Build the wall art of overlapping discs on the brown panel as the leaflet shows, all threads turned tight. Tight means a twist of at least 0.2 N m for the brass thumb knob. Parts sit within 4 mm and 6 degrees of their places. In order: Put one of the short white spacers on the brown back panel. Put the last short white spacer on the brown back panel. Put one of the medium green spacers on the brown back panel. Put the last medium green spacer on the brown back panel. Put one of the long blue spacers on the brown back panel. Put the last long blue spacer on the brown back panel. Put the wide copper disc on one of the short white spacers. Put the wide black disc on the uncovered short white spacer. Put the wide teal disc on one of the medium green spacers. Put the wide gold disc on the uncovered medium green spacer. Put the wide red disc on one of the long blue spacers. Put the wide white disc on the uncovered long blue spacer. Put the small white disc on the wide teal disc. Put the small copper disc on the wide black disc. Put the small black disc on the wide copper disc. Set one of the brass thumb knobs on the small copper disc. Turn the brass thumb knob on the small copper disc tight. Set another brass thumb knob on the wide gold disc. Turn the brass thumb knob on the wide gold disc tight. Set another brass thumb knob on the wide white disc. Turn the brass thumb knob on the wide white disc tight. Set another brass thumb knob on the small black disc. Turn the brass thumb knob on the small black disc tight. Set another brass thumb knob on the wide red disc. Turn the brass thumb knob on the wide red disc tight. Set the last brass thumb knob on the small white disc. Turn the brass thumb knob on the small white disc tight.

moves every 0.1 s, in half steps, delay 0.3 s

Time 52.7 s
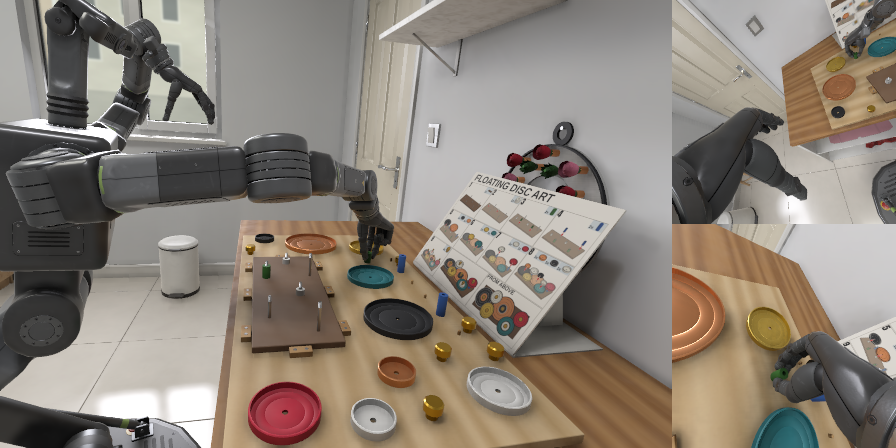C517 R529584475500600500556500583010t515533624i524558625m507559626r490540564l479539557e482521386 L398507515500600500412500453096t515512623i521394624m504394625r487393622l472396602e335502555

Rt500512497l500500498
Rm499492496r500501497l500501498
Rt500513496l500501498
R499494498r500501498
R499472496l500501499
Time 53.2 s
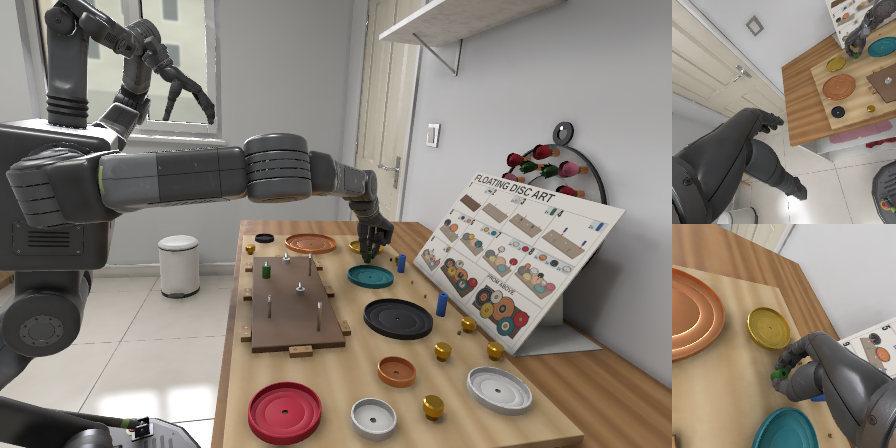C517 R529584475500600500556500583010t515533625i523558626m507559626r490540560l479539554e482521386 L398507515500600500412500453096t515512623i521394624m504394625r487393622l472396602e335502555

R498446494t501513496i499495498m500492496r499501499
R489420483r499501499l500501499
R479410467e491452463
R466418444t501514496m500491496r500501499e485452435
R454442423e483466415
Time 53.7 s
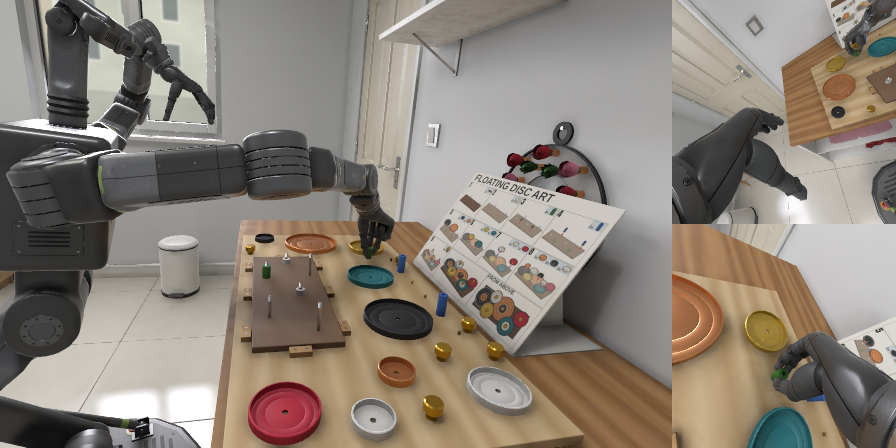C517 R529579475500600500556500583009t515534625i523558626m506558626r490541557l478541552e482519385 L398507515500600500412500453096t515512623i521394624m504394625r487393622l472396602e335502555

R446470411501498502500r500501499e480482401
R444488406e474492396
R442498402e471502398
R440502403e464510398
R441496405498498501500
